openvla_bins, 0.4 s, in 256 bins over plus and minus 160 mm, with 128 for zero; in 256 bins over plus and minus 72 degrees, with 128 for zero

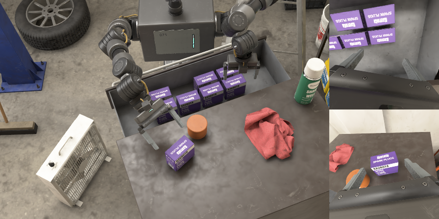R 13 89 1394, 61 78 10, -73 61 -31, 110. L 309 -137 1662, 8 52 85, 100 -4 -7, 110. Camera 2869, -8 -52 -85

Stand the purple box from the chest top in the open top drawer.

136 139 132 128 128 128 255 128 128 128 128 128 128 255
